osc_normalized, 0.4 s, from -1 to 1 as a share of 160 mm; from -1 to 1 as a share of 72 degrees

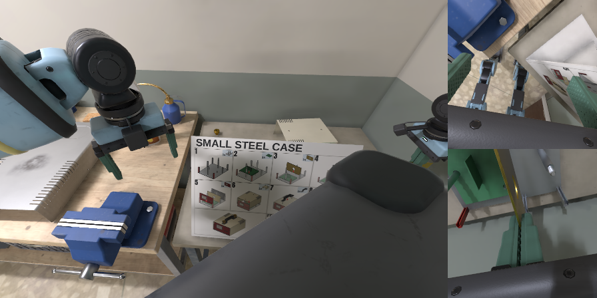R 133 -728 143, -12 -16 -98, 82 -57 0, 1. L 431 -31 267, 0 0 -100, 0 -100 0, 110. Base. Camera 122 -42 565, 61 -36 -70, -51 -86 0

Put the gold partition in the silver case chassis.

[0.007, 0.000, -0.021, 0.000, 0.001, -0.007, 1.00, 0.000, 0.000, 0.000, 0.000, 0.000, 0.000, -1.00, 0.000, 0.000, 0.000]
